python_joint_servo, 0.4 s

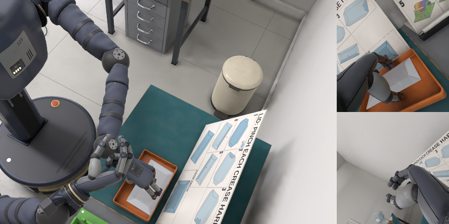R joints 49 35 -16 89 124 -52 46, 581 -153 376, -28 92 28, 96 28 4, 16, tips 15 31 124, 24 62 125, 6 62 125, -10 41 66, -21 39 59. L joints 75 -8 -84 60 26 -72 75, 665 -138 29, 23 -1 -97, -97 2 -23, 66, tips 15 -6 124, 24 -88 125, 7 -88 125, -10 -41 66, -21 -39 60. Torso joints 584. Base. Camera 776 -399 1091, -14 46 -87, 89 45 9
right.servo_j([0.862, 0.618, -0.275, 1.560, 2.163, -0.910, 0.798])
right.gripper.move(0.016)
right.move_thumb(0.015, 0.031, 0.124)
right.move_index(0.024, 0.062, 0.125)
right.move_middle(0.006, 0.062, 0.125)
right.move_ring(-0.010, 0.041, 0.066)
right.move_little(-0.021, 0.039, 0.059)
left.servo_j([1.312, -0.139, -1.467, 1.054, 0.446, -1.253, 1.305])
left.gripper.move(0.066)
left.move_thumb(0.015, -0.006, 0.124)
left.move_index(0.024, -0.088, 0.125)
left.move_middle(0.007, -0.088, 0.125)
left.move_ring(-0.010, -0.041, 0.066)
left.move_little(-0.021, -0.039, 0.060)
torso.move(0.584)
base.move(0.000, 0.000, 0.000)

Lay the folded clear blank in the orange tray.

right.gripper.move(0.015)
right.move_index(0.023, 0.062, 0.125)
right.move_little(-0.021, 0.039, 0.060)
left.servo_j([1.345, -0.125, -1.518, 1.090, 0.506, -1.263, 1.342])
left.gripper.move(0.069)
left.move_thumb(0.015, -0.005, 0.124)
left.move_index(0.024, -0.089, 0.125)
left.move_middle(0.007, -0.089, 0.125)
left.move_ring(-0.010, -0.041, 0.065)
